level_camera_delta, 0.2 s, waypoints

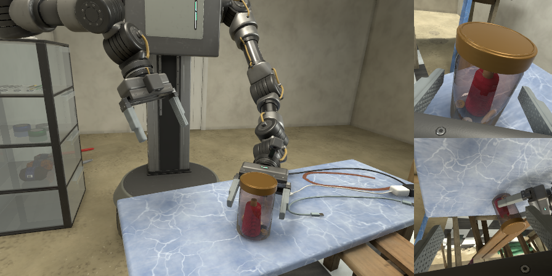R -92 151 543, 45 85 -28, 65 -10 75, 110. L 115 293 467, -34 25 -91, -94 0 35, 100. Camera 352, 1 30 95, 100 -4 0

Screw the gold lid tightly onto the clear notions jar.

R500500500 L510492524500500500504
